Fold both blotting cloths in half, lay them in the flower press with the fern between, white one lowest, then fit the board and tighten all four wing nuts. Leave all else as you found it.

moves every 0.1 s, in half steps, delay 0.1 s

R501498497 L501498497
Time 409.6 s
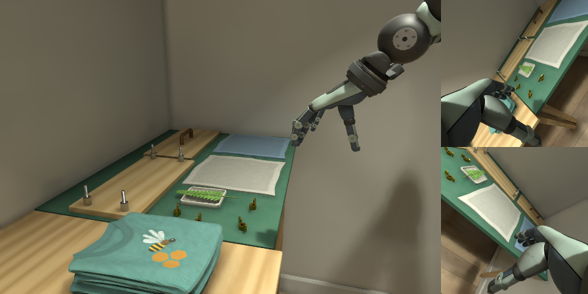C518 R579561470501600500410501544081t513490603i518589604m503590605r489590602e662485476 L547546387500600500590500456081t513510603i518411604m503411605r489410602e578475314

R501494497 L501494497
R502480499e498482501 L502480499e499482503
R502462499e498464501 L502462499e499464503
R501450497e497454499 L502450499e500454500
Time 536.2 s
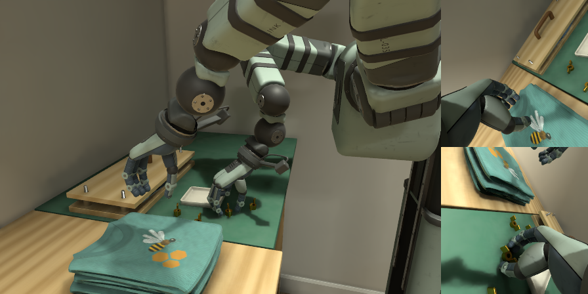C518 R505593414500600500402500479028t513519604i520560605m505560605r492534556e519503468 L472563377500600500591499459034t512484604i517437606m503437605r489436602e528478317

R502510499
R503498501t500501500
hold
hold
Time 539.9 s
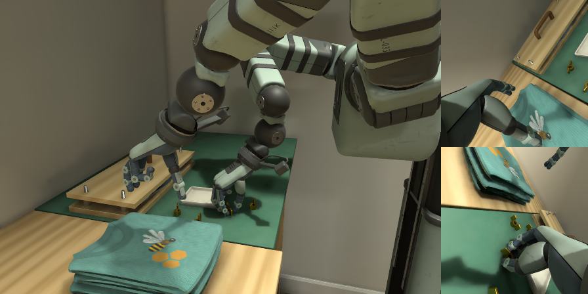C518 R505593414500600500402500480009t513526605i520546606m505548605r492535548e519503468 L472563377500600500591499459081t513511603i520411604m505410606r492466555e528478317

hold
hold
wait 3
R502474499 L496498527500504500500t499494501i500505501m500502500
R501446504500498500500 L490500554500508500500t499492501i500508501m500506500
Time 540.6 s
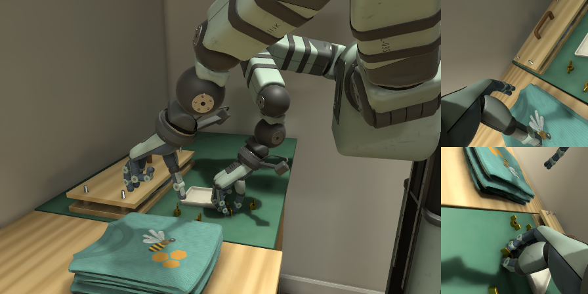C518 R505593414500600500402500480008t513526605i520546606m505548605r492536547e520501468 L472563377500600500591500459081t513510603i520411604m505410606r492466555e527477319

R501428521500484500500t501512497i499495498m500494498r500501499 L486502580500514500500t500490501i500510501m500509500
R499424542500468500500e520456607 L484500600500516500500t500490500i500510500m500511500
R498442570500452500500e533484658 L481500609500518500500t500489500i500510500m500511500
R495464592502442499500t501513496i499494498m499493497e553514687 L481502609501518502500t500489500i500511500m500511500
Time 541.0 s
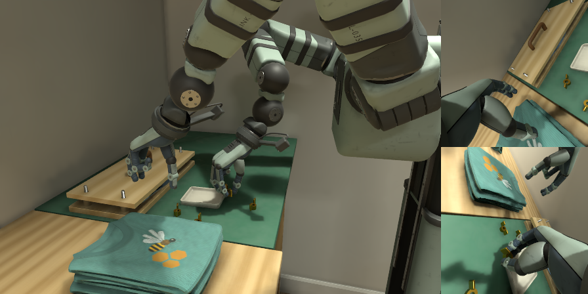C518 R504578420500600500407500464009t513526605i520546606m506548606r492537546e524493489 L468563394501600499586499450063t513498604i520424605m505421606r492466555e515472336

R494478603501438497500t501514496m499493496 L481502609501518502500t500489500i500511500m500511500
R494478603500438500500t501516495i498493498m499492496 L482500607500518500500t500488500i500511500m500511500
R494478603500438500500t501514496i498494498 L482500605502518499500t500488500i500511500m500511500
R494478603500438500500t501515495i498493497 L481500603503518501500t500490500i500511500m500511500
